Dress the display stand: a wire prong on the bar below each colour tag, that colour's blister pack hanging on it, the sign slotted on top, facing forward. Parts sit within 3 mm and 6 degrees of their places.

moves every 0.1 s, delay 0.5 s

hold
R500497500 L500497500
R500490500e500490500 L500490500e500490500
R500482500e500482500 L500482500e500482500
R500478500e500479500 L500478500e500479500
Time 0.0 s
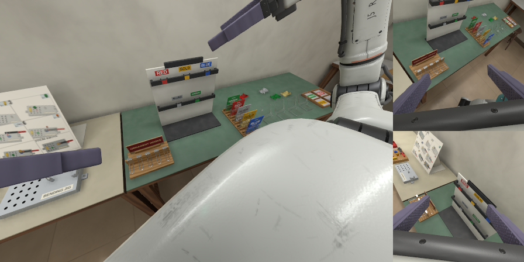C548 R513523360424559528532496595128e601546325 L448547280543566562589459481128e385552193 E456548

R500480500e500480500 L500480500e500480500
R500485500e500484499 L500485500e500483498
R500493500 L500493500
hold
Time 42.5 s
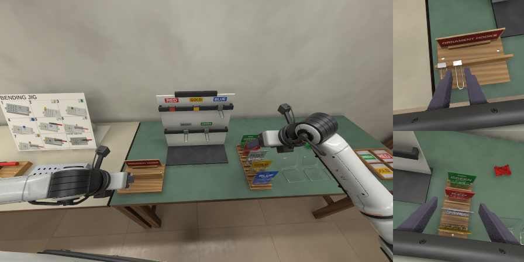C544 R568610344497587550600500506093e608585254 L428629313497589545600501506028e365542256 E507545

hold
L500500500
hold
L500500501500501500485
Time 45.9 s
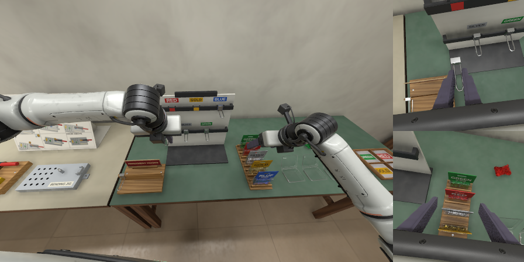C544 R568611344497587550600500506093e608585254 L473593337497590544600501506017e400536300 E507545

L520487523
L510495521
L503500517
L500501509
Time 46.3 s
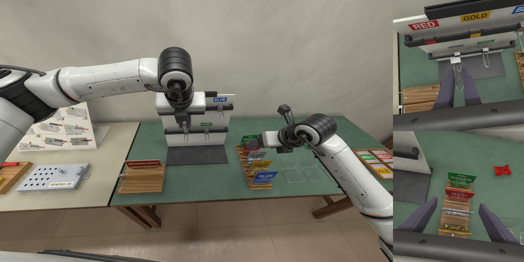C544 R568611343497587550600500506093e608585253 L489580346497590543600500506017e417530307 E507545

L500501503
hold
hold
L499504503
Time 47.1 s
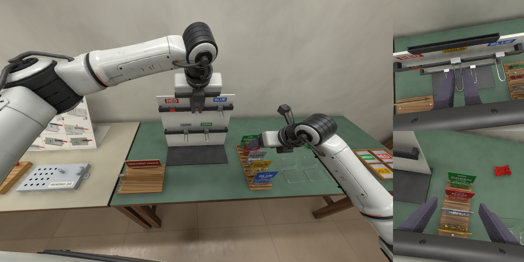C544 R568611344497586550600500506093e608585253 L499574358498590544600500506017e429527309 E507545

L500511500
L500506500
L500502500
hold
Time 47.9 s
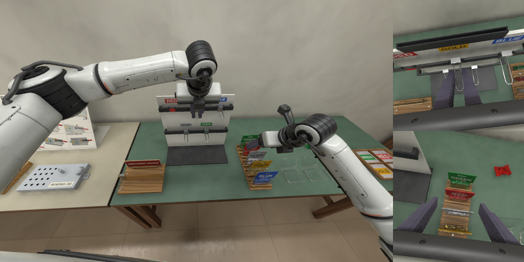C544 R568611344497587550600500506093e608585253 L499582359496590544600501506017e429530310 E507545

hold
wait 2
L500493494
L499487487
L493483481
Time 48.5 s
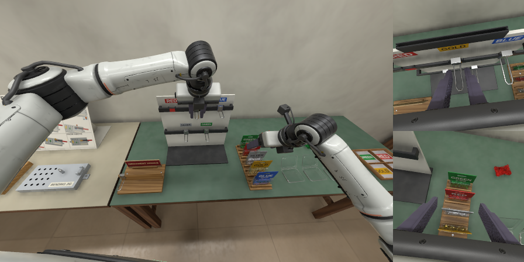C544 R568611344497586550600500506093e608585253 L499582359497590544600501506028e429530310 E507545

L485483477
L472488476
L461495477
L455505477
L454514478e452506482
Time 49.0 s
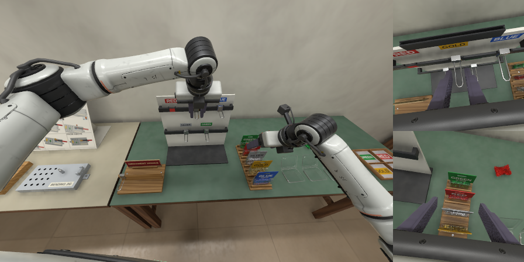C544 R568611344497587550600500506093e608585253 L499579357497590544600501506028e428529309 E507545

L458523479499500500500
L461529481
L462533482
L463535482
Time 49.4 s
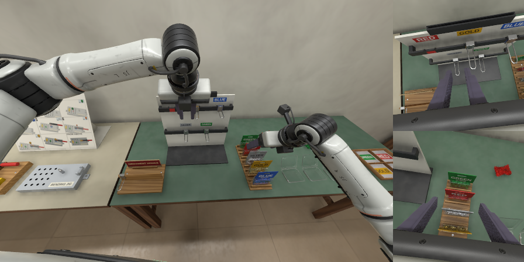C544 R568611344497586550600500506093e608585253 L488574347497589545600500506028e416527307 E507545

L464535482
L464534482
L464534482
L464534482
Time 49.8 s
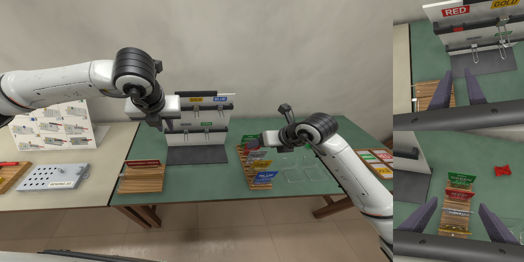C544 R568610344497586550600500506093e608585254 L471580338497590545600500506028e397531298 E507545

L464534482
L464534482
L464534482
L464533482
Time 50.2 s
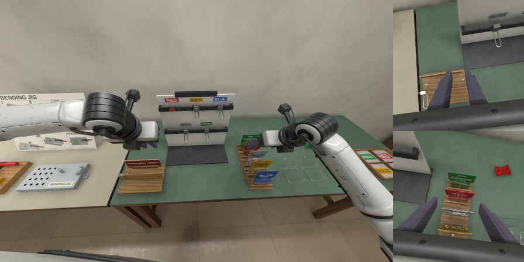C544 R568610344497586550600500506093e608585254 L453597329497590544600500506028e382538285 E507545

L466531483
L469529485
L477522489
L485514493
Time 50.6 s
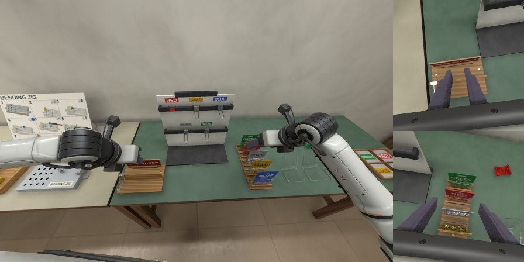C544 R568610344497586550600500506093e608585254 L438612322497590544600500506028e370542266 E507545

L492506497
L498502499
hold
hold
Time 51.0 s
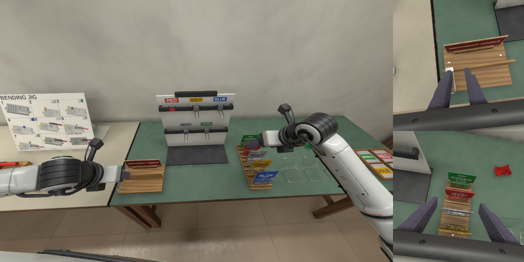C544 R568610344497586550600500506093e608585254 L423626314497590544600500506028e364539250 E507545

L500508500
L500516500
L500519500
L501516500
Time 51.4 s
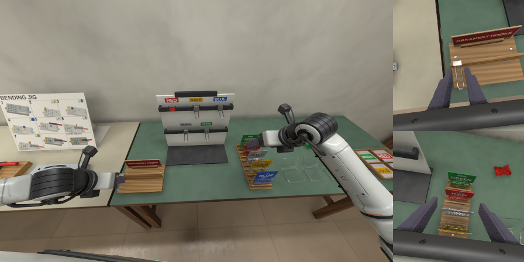C544 R568610344497586550600500506093e608585254 L419629312497590544600500506028e363538246 E507545

L500510500
hold
hold
hold
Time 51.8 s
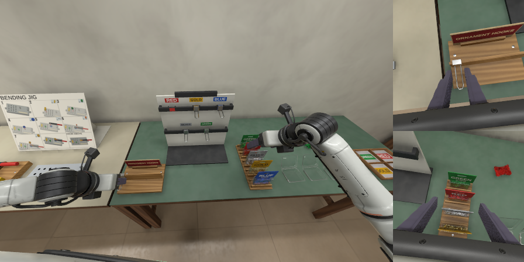C544 R568610344497586550600500506093e608585254 L419632312497590544600501506028e363539248 E507545

L500500500499500500485
hold
L500500500500500500500
hold
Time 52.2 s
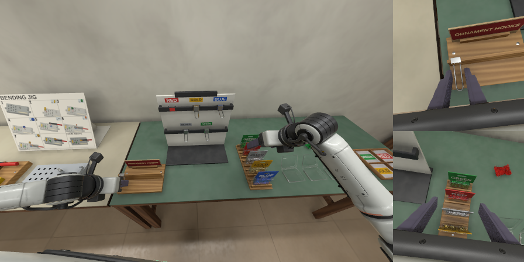C544 R568610344497586550600500506093e608585254 L419638312497590544600500506028e364541250 E507545

hold
hold
L500500500500500500495
hold
hold
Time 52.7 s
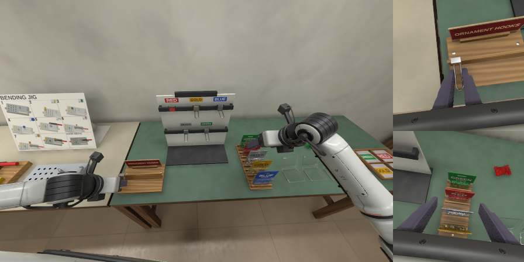C544 R568610344497586550600500506093e608585254 L419638312497590543600500506017e364541250 E507545

L500491500
L501481500
L502474501
L505470504
L515468510
L525468517
L531468521e511506538
L533468523e515503543
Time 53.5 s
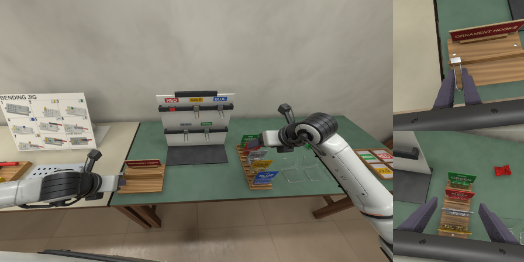C544 R568610344497587550600500506093e608585254 L419634312497590543600500506017e363540248 E507545

L534467523e519500545
L534467523e522498544
L534467523e524494542
L534467523
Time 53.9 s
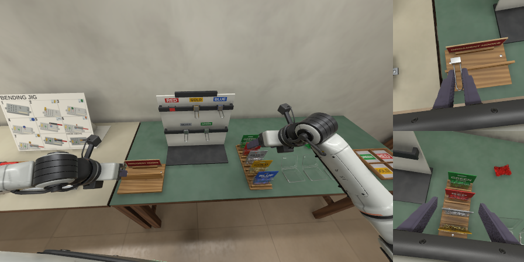C544 R568610344497586550600500506093e608585254 L425620316497590543600500506017e364539252 E507545

L534467523500500500500
L534467523
L534467523
L534467523500500499500
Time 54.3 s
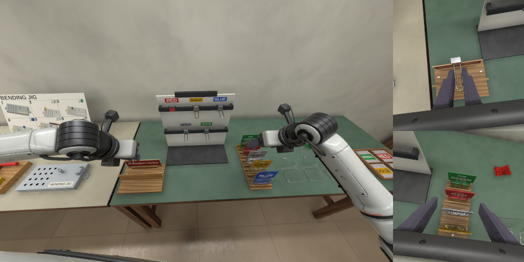C544 R568610344497586550600500506093e608585254 L440606326497590543600501506017e372540271 E507545

L534468523
L532469523
L526476524
L518484524e523489511
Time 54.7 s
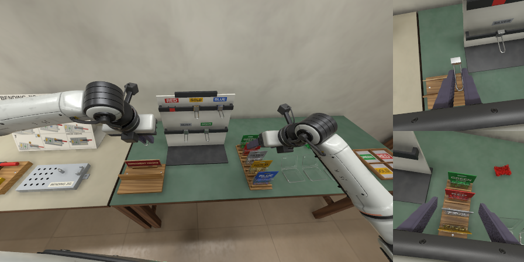C544 R568611344497587550600500506093e608585254 L454592336497590543600501506017e384536288 E507545

L509494521e514493506
L502500517
L499502510
hold
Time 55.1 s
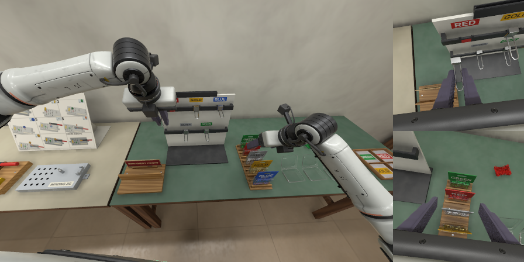C544 R568611344497587550600500506093e608585254 L467579345497591542600500506017e399530299 E507545

hold
hold
L500500500
hold
